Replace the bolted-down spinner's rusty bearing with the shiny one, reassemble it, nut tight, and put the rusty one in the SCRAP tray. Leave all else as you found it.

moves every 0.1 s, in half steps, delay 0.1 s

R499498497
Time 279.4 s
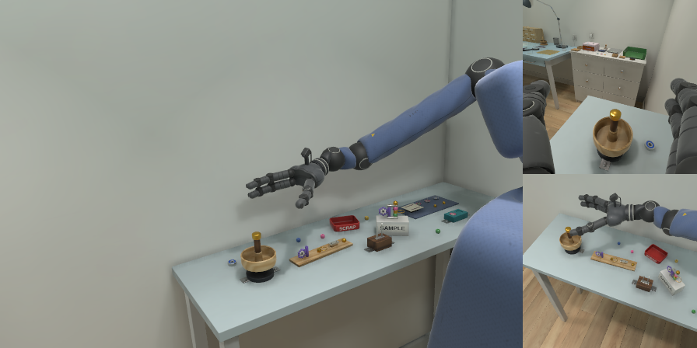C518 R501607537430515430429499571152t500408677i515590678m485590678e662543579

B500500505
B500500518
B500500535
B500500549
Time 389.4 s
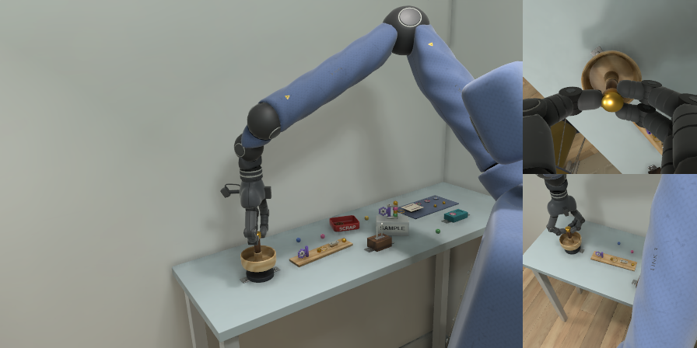C518 R486634528500600500527500596014t500481657i515517659m485517659e591505544

R499496499500598500500
R499496499499600499500
R499496499499598499500e493528530
R499496499500598500500
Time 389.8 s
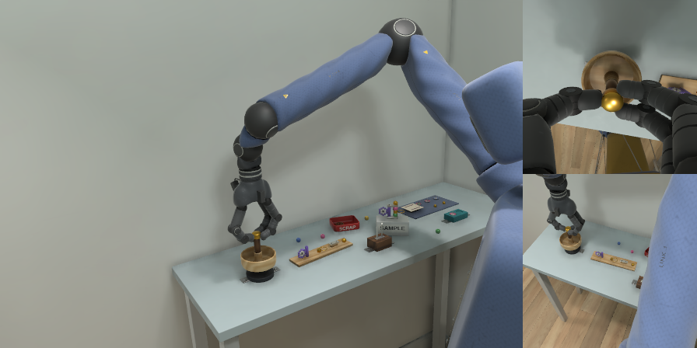C518 R485634528500600500585500552013t500481658i515517659m485517659e590512553

R500496500500598500500
R500496500500598500500e495530527
R500496500500596500500
R501496499500590500500e497518514
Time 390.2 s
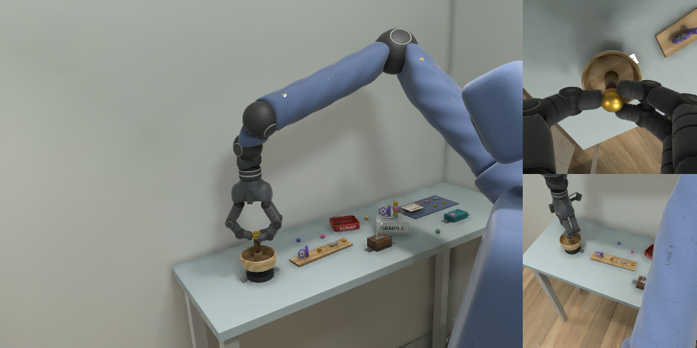C518 R485634529500600500598500480013t500481658i515517659m485517659e589518558

R501496499500586500500e497510508
R501496499500588500500
R501496499500594500500e495526521
R501496499500596500500
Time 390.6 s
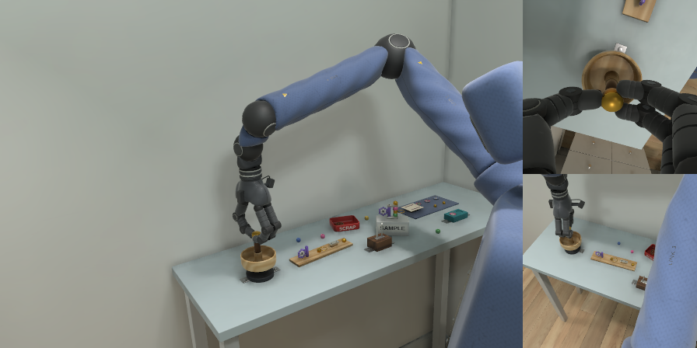C518 R486634529500600500563500423013t500481658i515517659m485517659e589521562

R503496497500598500500e494526520
R503496497497600500500
R503496497499596499500e496526518
R503496497500594500500
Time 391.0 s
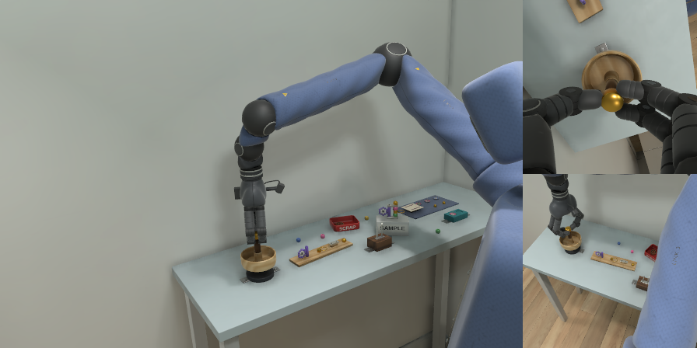C518 R486634529500600500494500400013t500481658i515517659m485517659e589527566

R501496496500594500500e493522515
R503496497500594500500
R501498496500594500500
R501496496499592499500e494522511
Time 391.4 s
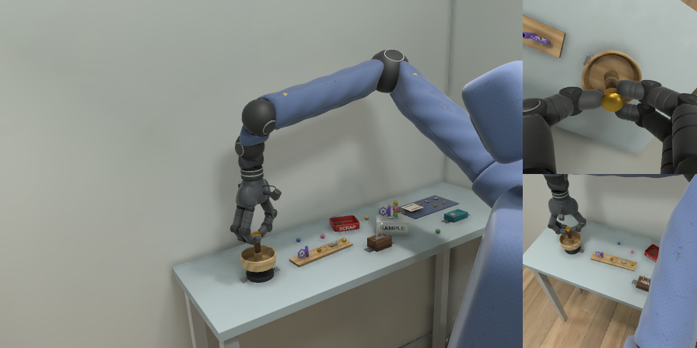C518 R487634529500600500430500429013t500481658i515517659m485517659e588531570

R501496496499586499500e499510504
R501496496500560500500e500498497
R500496497500526500500
Rt500509496i500491496
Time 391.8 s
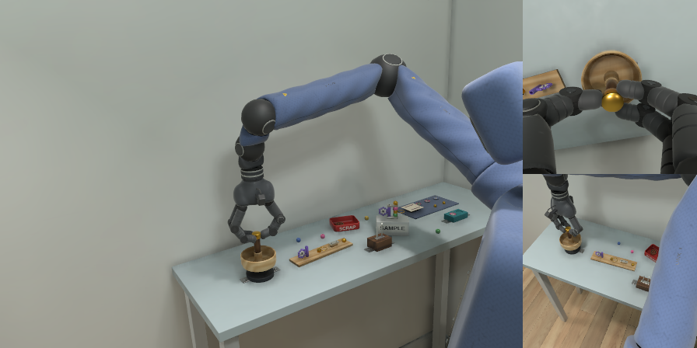C518 R487635528500600500402500481013t500481658i515517659m485517659e587533571

Rt500506497i500493497m500493497
Rt500505498i500494498m500494498
Rt500503499i500497499m500497499
Rt500500499i500500499m500500499
R501498499t500499500i500502500m500502500
Rt500497499i500503499m500503499
Rt500496500i500504500m500504500
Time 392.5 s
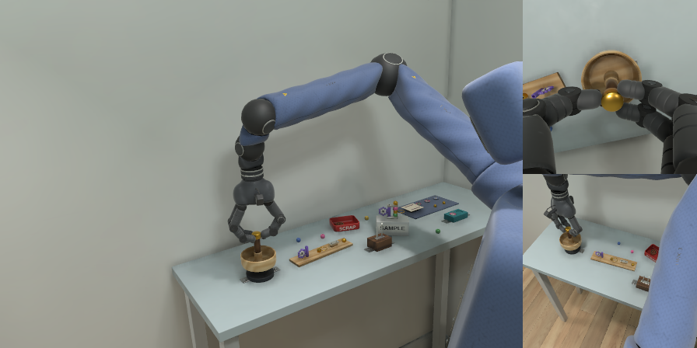C518 R487634528500600500401500483016t500480658i515518660m485519660e587533570

Rt500491501i500508500m500508500
Rt500493500i500509500m500508500
Ri500506500m500505500
Rt500499500i500502500
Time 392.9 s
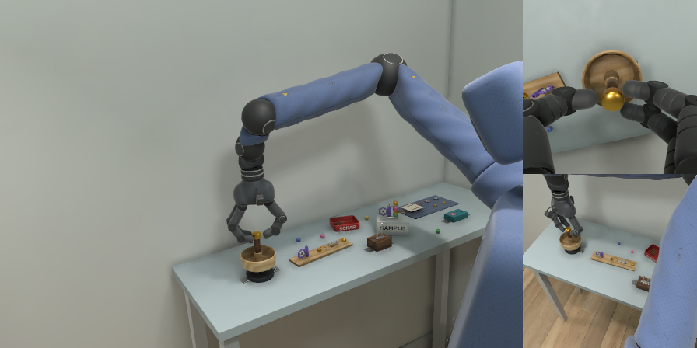C518 R487634529500600500401500483031t500472659i515525660m485526660e587533570

R500498497500498500500
R500498497500472500500
R500498497501434501500e503486492
R499496499501412501500
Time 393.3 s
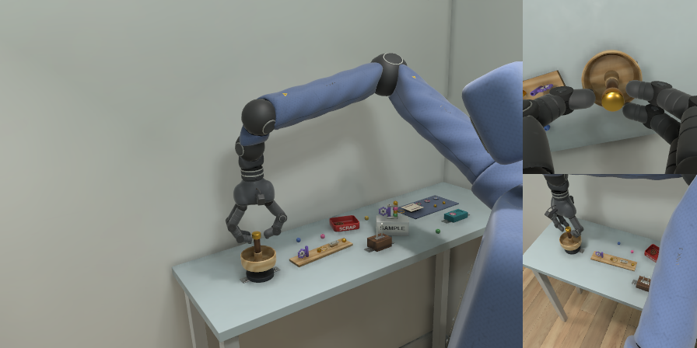C518 R487635529500600500403500475034t500471658i515528660m485527660e587533570

R499494499501406499500
R499498499501404499500e502480484
R497498497500404500500
R499498499501406501500e504480484
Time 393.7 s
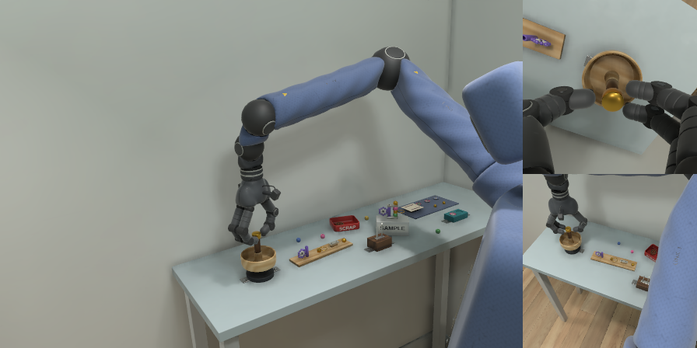C518 R486634529500600500442500418034t500471659i515528660m485527660e588528567

R499498499501406501500
R497496497500404500500e502478482
R497496497500402500500
R499498496501402501500
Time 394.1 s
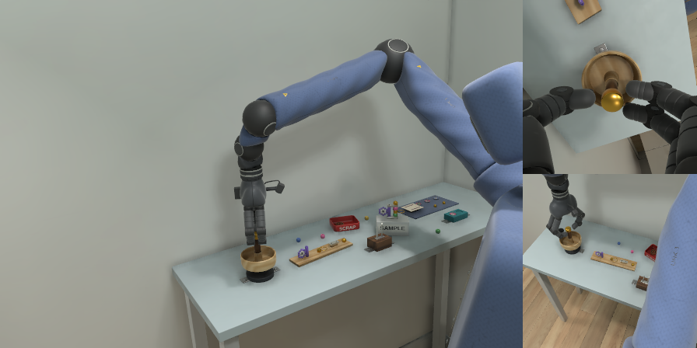C518 R486634529500600500511500401034t500471659i515528660m485527660e589523563

R499498496501402501500e500476477
R499498496503402500500
R497496494503402500500
R499498496500402500500e502476476
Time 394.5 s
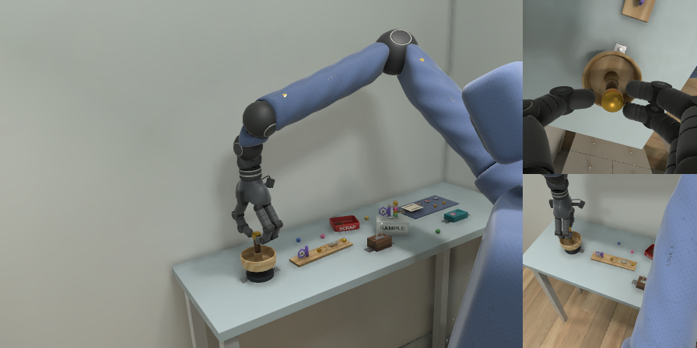C518 R486634529500600500576500435034t500471659i515528660m485527660e590517558

R499496496500402500500
R500496494501402501500
R500496494501402501500e503476472
R503498494500402500500
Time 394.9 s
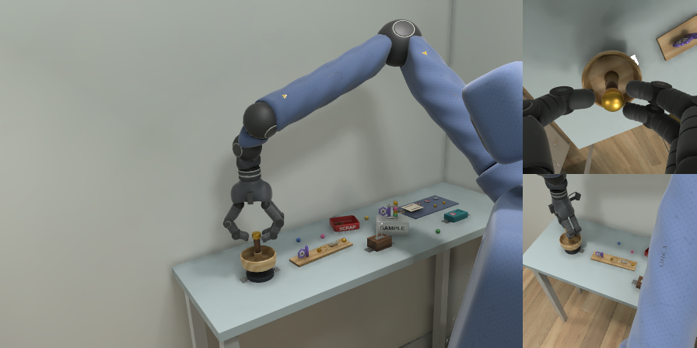C518 R485634528500600500600500504034t500471659i515528660m485527660e590511551

R503498494500400500500
R501498496501398501500e500472466
R501496496501396501500
R503496494500398500500
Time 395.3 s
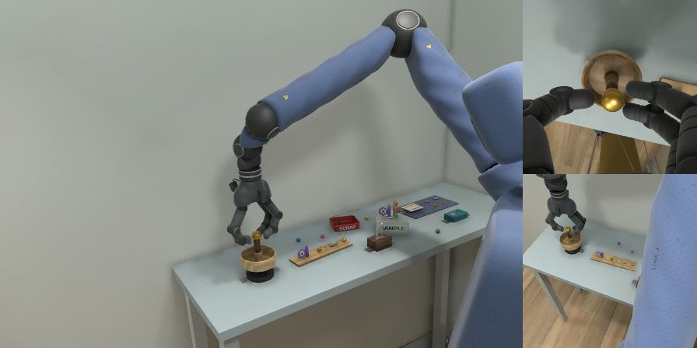C518 R486635528500600500569500572034t500471659i515528660m485527660e591505544

R504498496500398500500
R503498497501398501500e499476459
R503498497501418501500
R501496496500458500500
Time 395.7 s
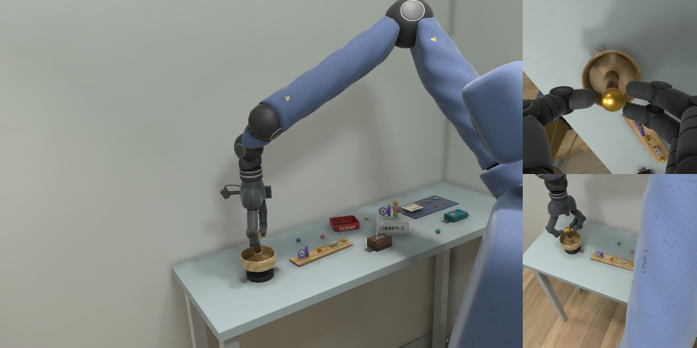C518 R486635528500600500498500600034t500471659i515528660m485527660e591498535

R500498497500488500500
hold
hold
Rt500506500i500496500m500495500
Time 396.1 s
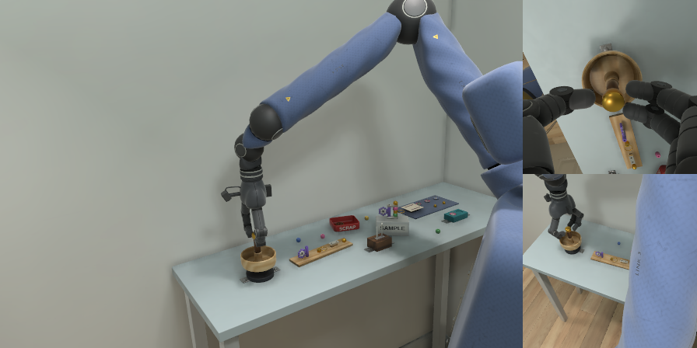C518 R486635528500600500479500598034t500471659i515528660m485527660e591497533

hold
Ri500496500
Rt500503500i500496500m500495500
Ri500496500m500495500
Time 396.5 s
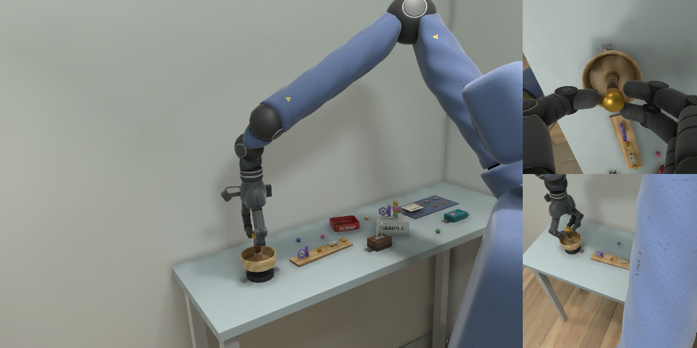C518 R486634528500600500479500598024t500477659i515524660m485523660e591497533

Rt500502500i500496500
Rt500503500i500496500m500501500
Rt500503500i500496501m500501500
Rt500504500i500501500
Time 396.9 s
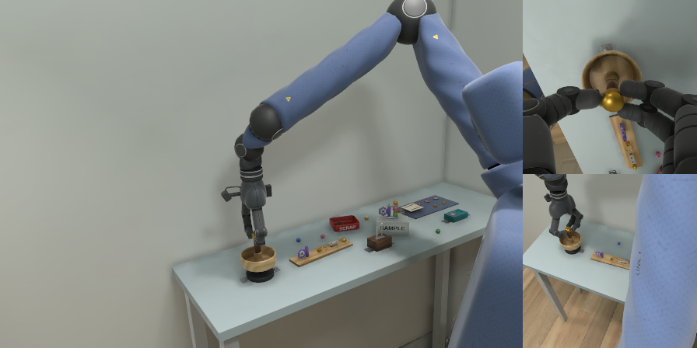C518 R486635528500600500480500598019t500479659i515520660m485520660e591497533

Rt500500499i500499499m500498499
Rt500504497i500495497m500494498
Rt500508495i500491496m500490496
R500496497500520500500t500506496i500493497m500493497e497520531
R500496497500560500500t500507497i500493498m500493498e495538558
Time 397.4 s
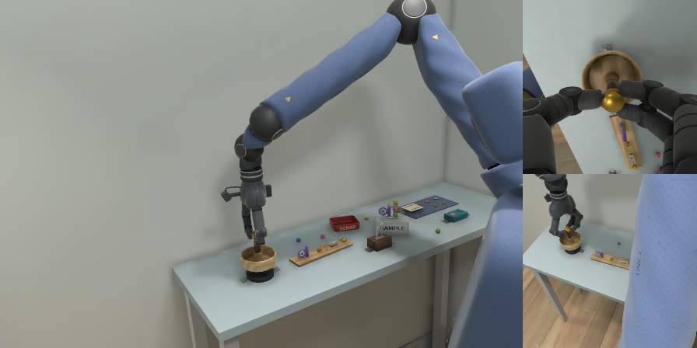C518 R486635528500600500482500598015t500481658i515518659m485518659e591497533

R499496499500592500500t500508496i500492497m500492497
R497496497500604500500t500509495i500491496
R497496497500604500500t500510494m500492496
R499496499500600500500e492532535
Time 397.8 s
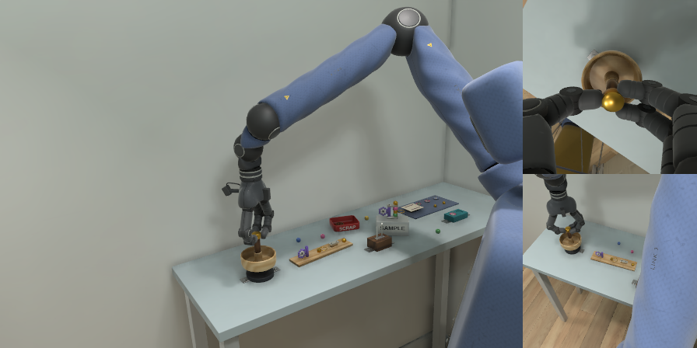C518 R486635528500600500547500588014t500481658i515518659m485518660e591505544

R499496499500598500500i500491496
R500496500500598500500e494530531
R500496500499598501500
R500496500499598501500e494530531
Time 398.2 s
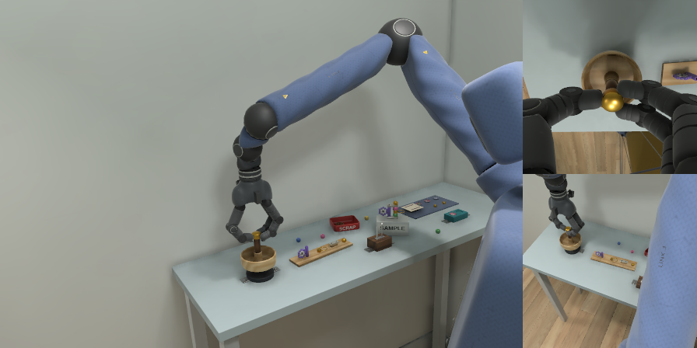C518 R485635528500600500595500532013t500481658i515517659m485517659e590511551

R500496500499598499500
R501496499499598499500
R501496499500592500500e495528524
R503496500500586500500
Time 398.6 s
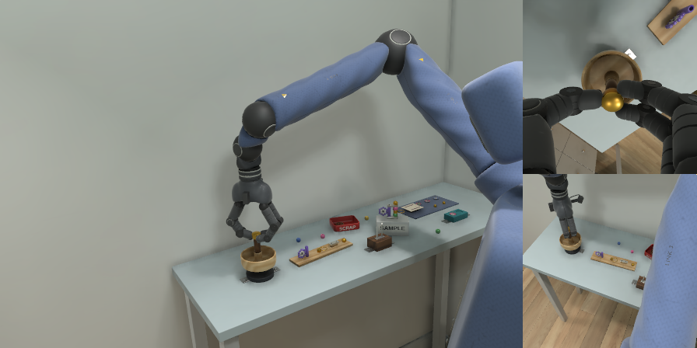C518 R485635529500600500591500459013t500481658i515517659m485517659e589517558

R501496499500586500500e498512510
R501496499500592500500
R503496497500596500500e496520518
R504496499500598500500
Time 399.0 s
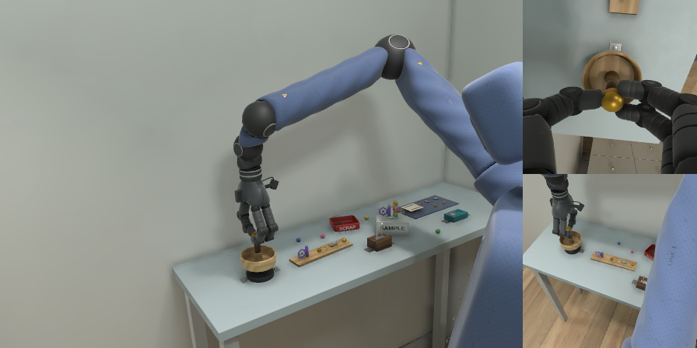C518 R486635529500600500545500411013t500481658i515517659m485517659e589521561

R503496497500598500500
R503496497500598500500e497526520
R503496497500596500500
R504496496500594500500
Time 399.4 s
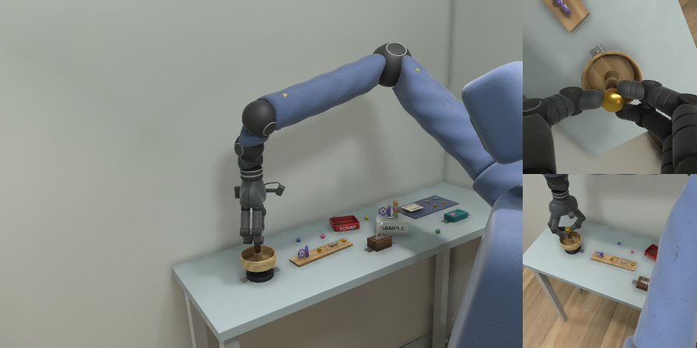C518 R486635529500600500473500404013t500482658i515517659m485517659e589526566

R501496496500594500500e496524518
R501496496500594500500
R503496494500594500500e494522514
R501496496499594501500
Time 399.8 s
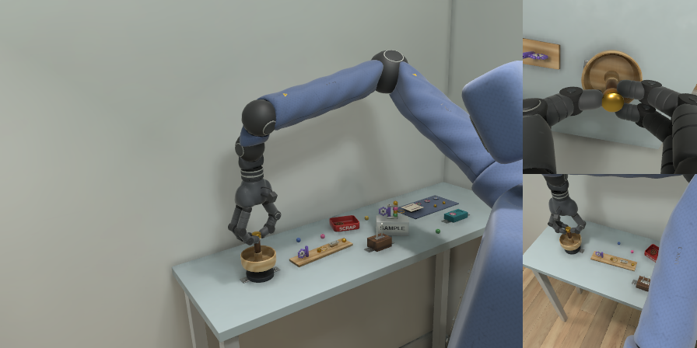C518 R487635529500600500416500446013t500482658i515517659m485518659e588531569

R501496496500570500500
R501496496499530499500
R500496497
R500496497500500500500t500508496i500492496m500493497
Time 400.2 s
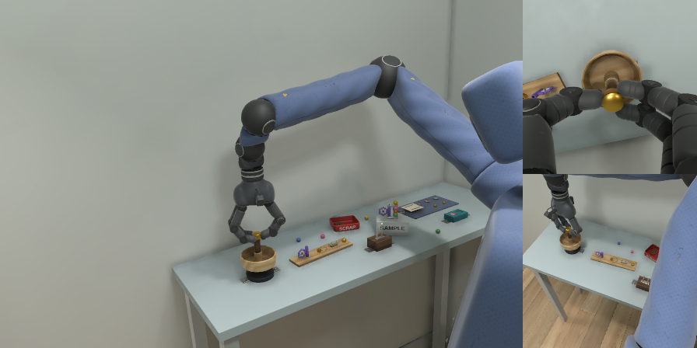C518 R487635528500600500401500483013t500482658i515517660m485517659e587535572

Rt500506497i500494497m500495498
hold
Rt500503499i500497499m500498499
Rt500500499i500499500m500500499
Rt500499500i500501500m500501500
Rt500497500i500503500m500502500
Rt500497500i500504500m500504500
Rt500492500i500509500m500509500
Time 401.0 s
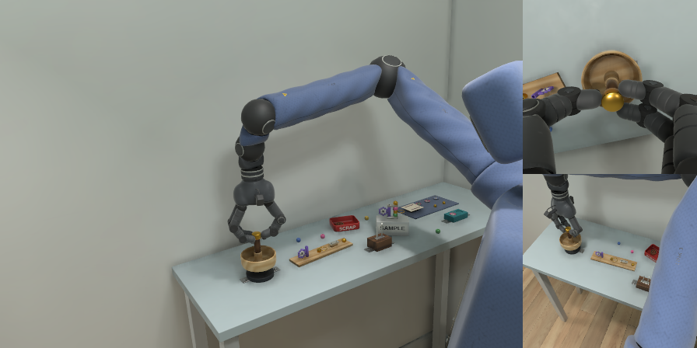C518 R487635528500600500401500483018t500479658i515520660m485520660e587535572

Ri500508500m500509500
Rm500505500
Ri500502500
hold
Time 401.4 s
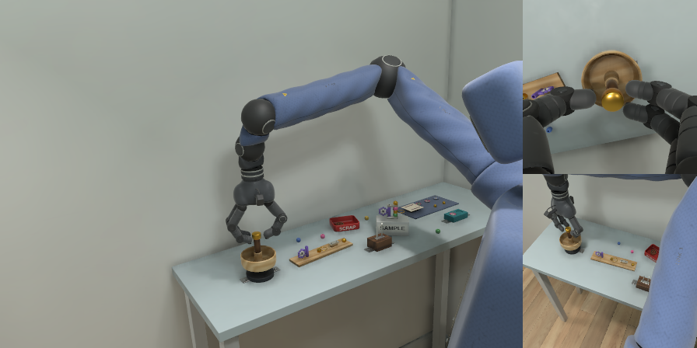C518 R487635528500600500401500483034t500471658i515528660m485528660e587535572

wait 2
R501498499500474500500e503492494
R500498500501436501500
R499496499501414501500
R499496499501406499500e502480487
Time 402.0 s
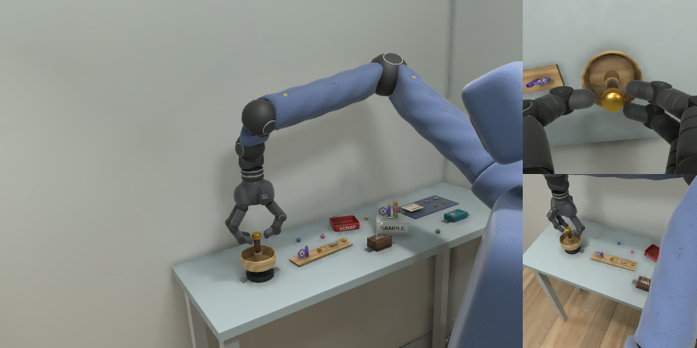C518 R487635529500600500408500461034t500471658i515528660m485528660e588533570

R499498499501406499500
R499498499501406501500e503480486
R499498499501406501500
R499496499500404500500e503478483
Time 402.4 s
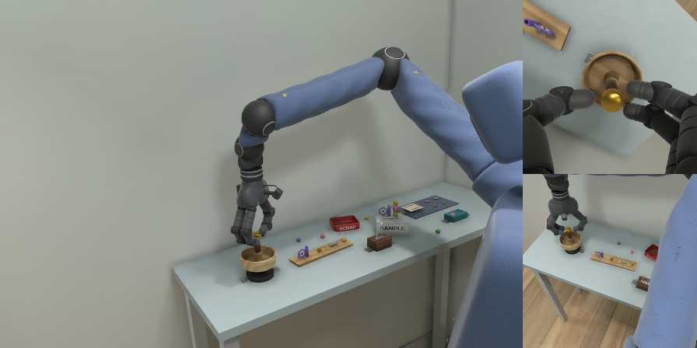C518 R486635529500600500456500410034t500471658i515528660m485528660e588528567

R497498497500404500500
R496496496501402501500
R499498496501402501500e502476479
R499496496503402500500
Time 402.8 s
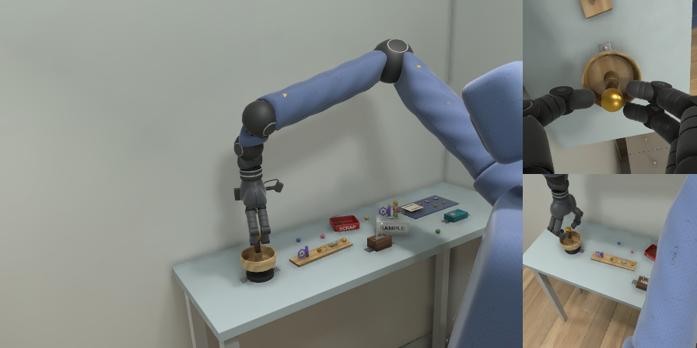C518 R486635529500600500528500404034t500471658i515528660m485528660e589523563

R499496496503402500500
R497498494500402500500e502478479
R499498496500402500500
R500496494501402501500
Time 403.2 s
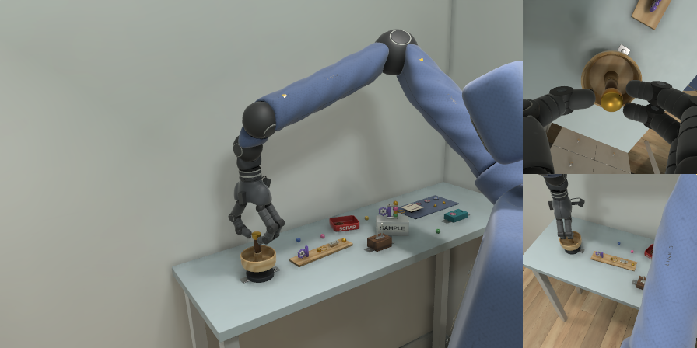C518 R485635529500600500586500448034t500471658i515528660m485528660e589517557

R500496494501402501500e503476475
R500498494500402500500
R500498494500402500500
R501498496501402501500e502474470
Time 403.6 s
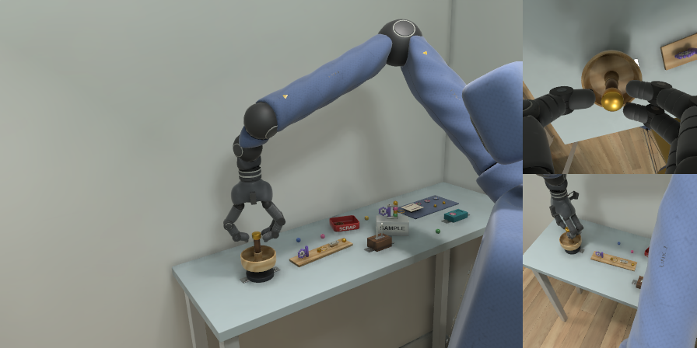C518 R485635528500600500598500521034t500471658i515528660m485528660e590511551

R503498494501402501500
R503496494501400501500
R503496497500398500500e500474463
R503498497500398500500
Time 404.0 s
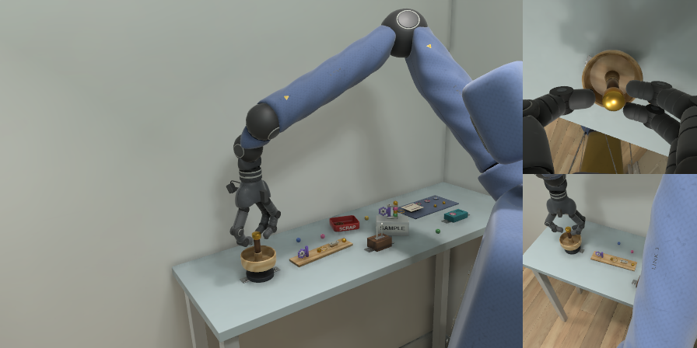C518 R486635528500600500557500582034t500471658i515528660m485528660e591505544

R501498496501398501500
R503498497501410501500
R503496497500450500500
R500498497500484500500
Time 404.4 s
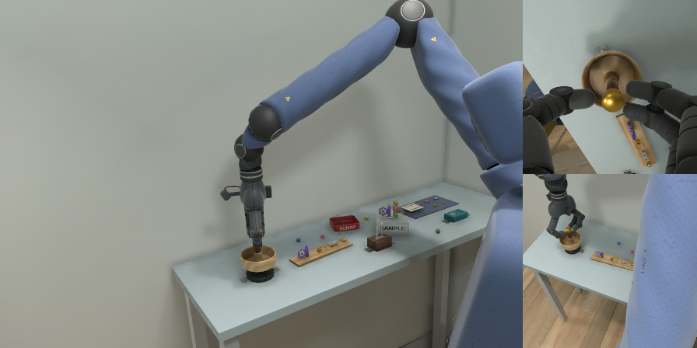C518 R486635528500600500486500599034t500471658i515528660m485528660e591499536

R499498499
hold
Rt500506500i500495500m500495500
hold
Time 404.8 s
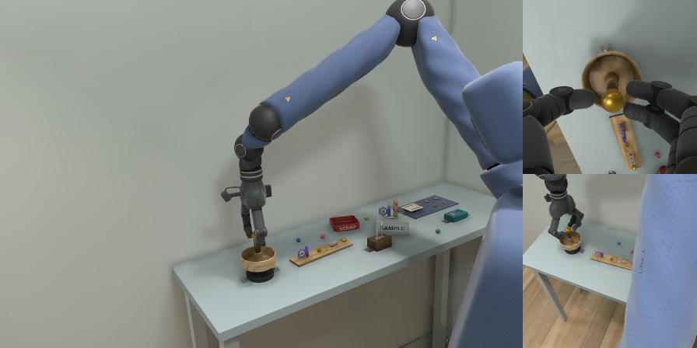C518 R486635528500600500479500598034t500471658i515528660m485528660e591499535

Ri500495500m500495500
Rt500503500i500495500m500495500
Ri500495500m500495500
Rt500502500i500495500m500495500
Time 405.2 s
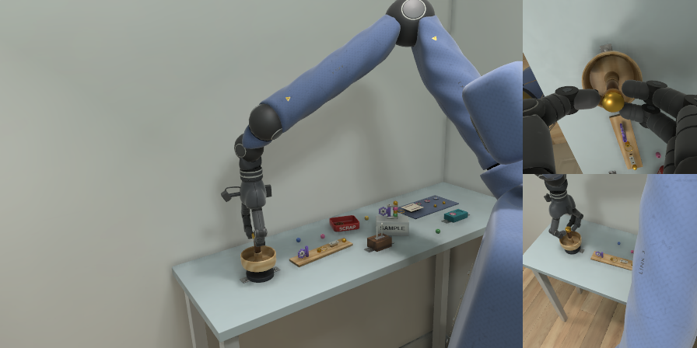C518 R486635528500600500479500598023t500477658i515522660m485522660e591499535

Rt500503500i500495500m500501500
Rt500503500i500499500m500501500
R501498496t500504500
Rt500504497i500494497m500493497
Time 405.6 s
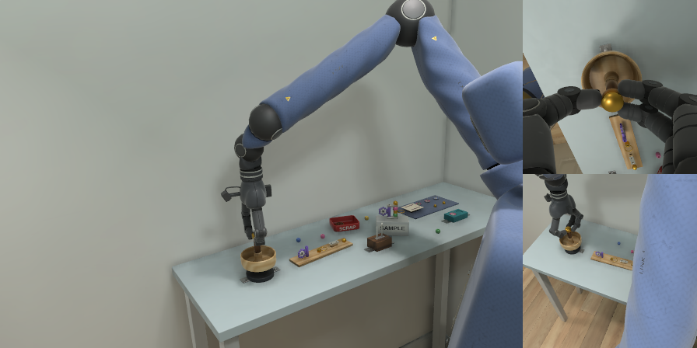C518 R486635528500600500479500598018t500479659i515519661m485521660e591499535

Rt500512492i500486493m500486494
Rt500519486i500480488m500480489
R500496497500512500500t500519487i500480489e494512517
R499496496500550500500t500520488m500482491e495534547
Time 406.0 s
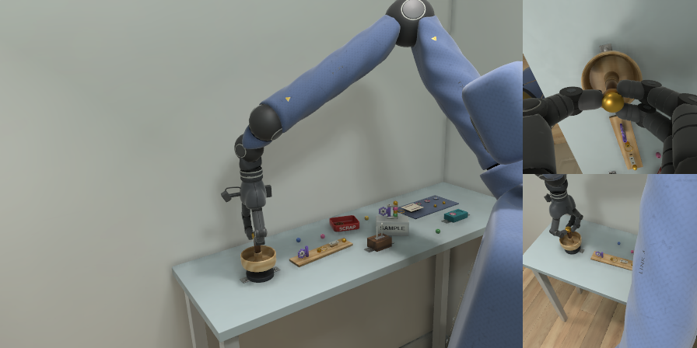C518 R486635528500600500479500598013t500482657i515517659m485517659e591499535

R499494496500584500500t500519489i500482491m500483492
R499494499500596500500t500520488i500481490m500482491
R499496499500600500500t500520487
R499496499500600500500
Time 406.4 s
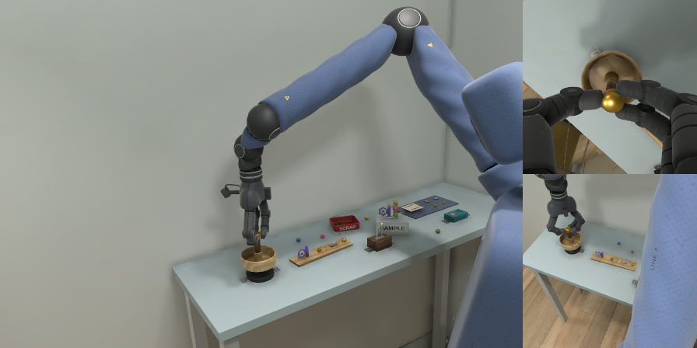C518 R486635528500600500532500595012t500482657i515516659m485517659e591505545

R499496499500600500500
R500496497499598499500e493530532
R500496497499598501500
R501496499500598500500
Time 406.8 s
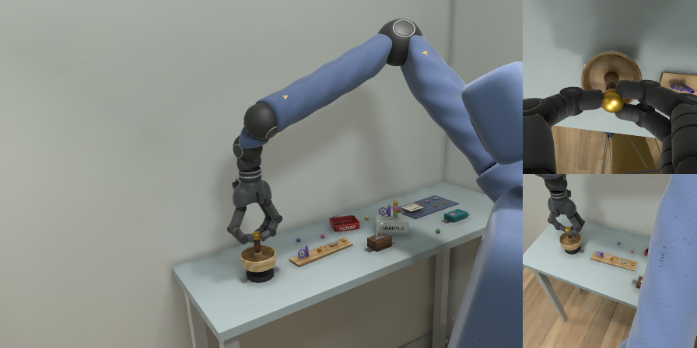C518 R485635528500600500588500547012t500482657i515516659m485517659e590512552

R501496499500598500500e494528525
R501496499500598500500
R501496499500594500500
R501496499499588501500e497518517
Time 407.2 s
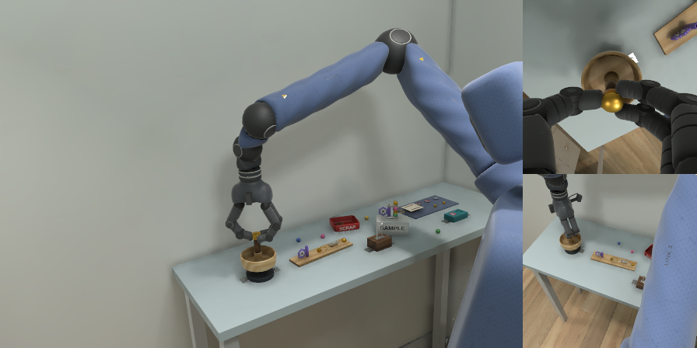C518 R485635529500600500597500475012t500482658i515516659m485516659e589518558

R501496499500586500500e500508508
R501496499500590500500
R501496499500596500500e497526523
R503496497500598500500
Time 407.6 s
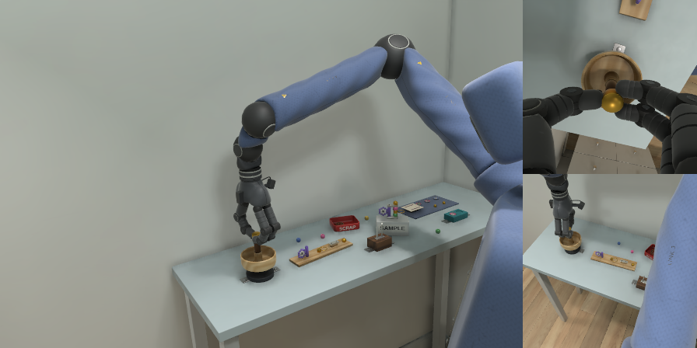C518 R486635529500600500559500420012t500482658i515516659m485517659e589521562

R503496497500598500500e495526521
R503496497500596500500
R503496497500596500500
R503496497500596500500e496526518
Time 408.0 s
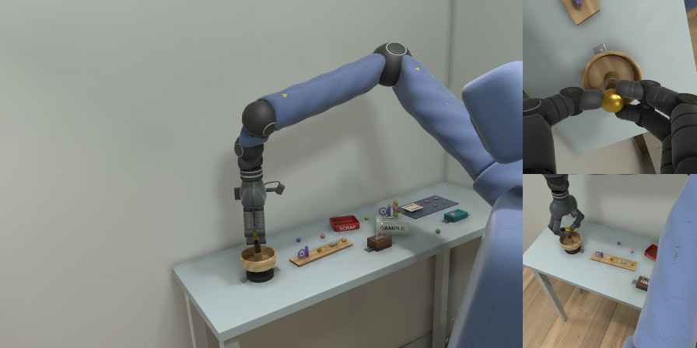C518 R486635529500600500489500401012t500482657i515516659m485517659e588527566

R501496496500594500500
R501496496500594500500e494522514
R501496496500594500500
R501496496500594500500e494522511
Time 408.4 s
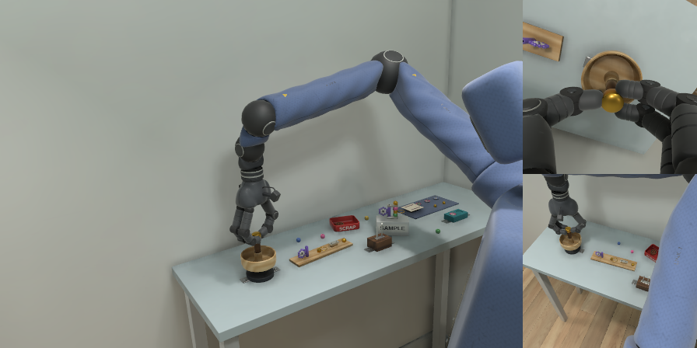C518 R487635529500600500426500433012t500482657i515516659m485517659e588532570

R501496496500584500500
R500496497500548500500
hold
hold
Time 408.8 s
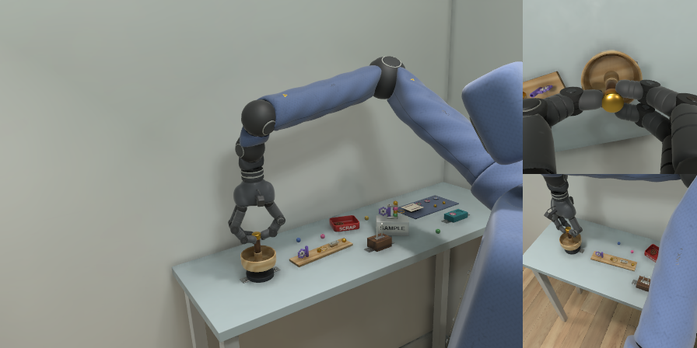C518 R487635528500600500402500482012t500482657i515516659m485517659e587536572

R500496497500524500500e506470483
R501496496500550500500e513442465
R501496496500560500500e513444462
R500496497500556500500e507472479
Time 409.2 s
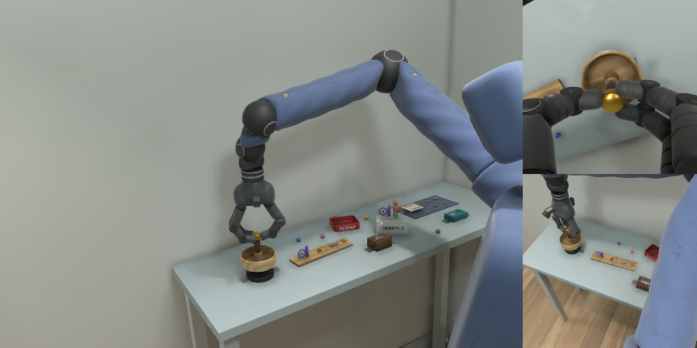C518 R487635528500600500400500501011t500482657i515515659m485517659e588529568

R500496500500536500500
Ri500486492m500480490
R501496501499504501500
hold
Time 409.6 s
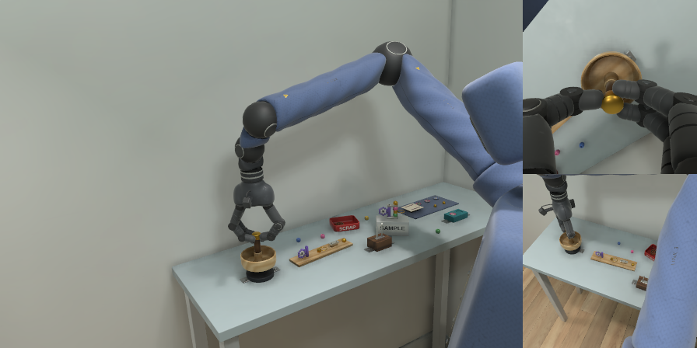C518 R487635528500600501404500527011t500482657i515512659m485519659e588525565

hold
Rt500516491i500490494m500484493
Rt500506497i500496498m500494498
Rt500499500i500501500m500500501
Rt500498500i500502500m500501500
Rt500497499i500503499m500502499
Rt500496499i500504499m500503499
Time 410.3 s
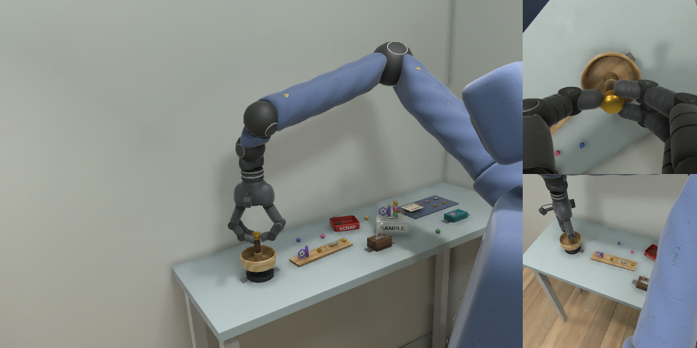C518 R487635528499600500404499527015t500480658i515514660m485521661e589526565

Rt500488501i500517500m500512500
Rt500486501i500522500m500515500
Rt500490501i500522499m500509500
Ri500508500
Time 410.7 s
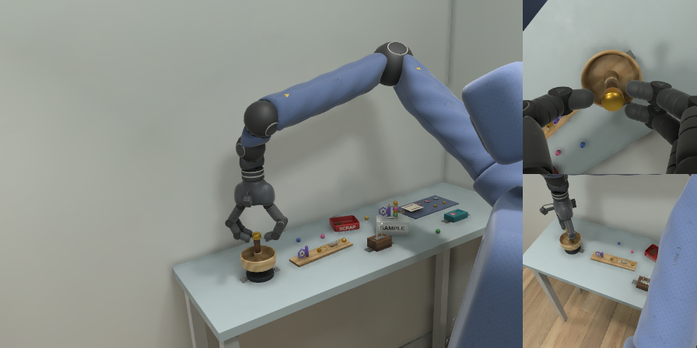C518 R487635528499600500404499528041t500468658i515531660m485532660e589526566

R499492496i500499500
R500472497i500495501
R503446497e514462475
R510422493503496506500e534444469
